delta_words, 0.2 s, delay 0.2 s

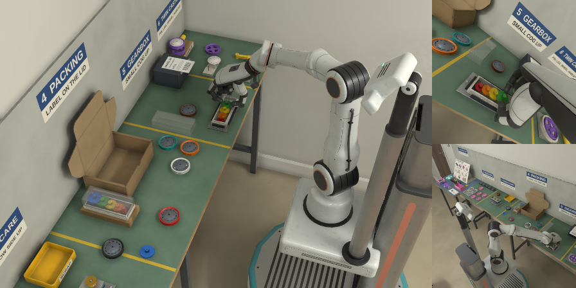R 26 1355 1509, -5 100 1, -94 -5 33, 17, tips 25 39 155, 24 91 157, 9 63 89, -14 60 80, -31 60 72. Base. Camera 1380, -1 72 69, 100 1 0

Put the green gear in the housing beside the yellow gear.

R right 0 open 3t500497500i500503500m500500501r500500500l501500500 B500500500
